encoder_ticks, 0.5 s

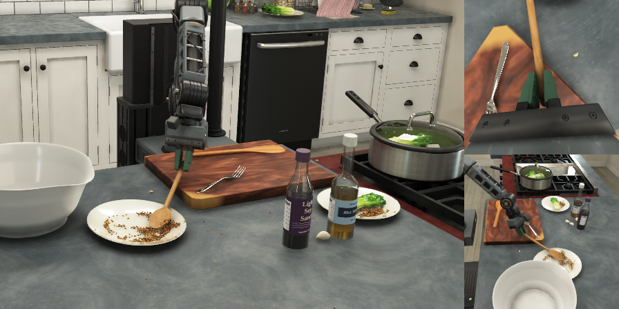R joints 26 13 114 -14 28 -156, 482 -227 990, 34 -29 -89, -63 -78 1, 11. Torso joints 470. Camera 2032 -1020 1638, -81 49 -33, 50 86 5
2340,2195,3344,1886,2365,275,11,470

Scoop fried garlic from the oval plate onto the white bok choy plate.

2245,2121,3386,1940,2320,507,0,470
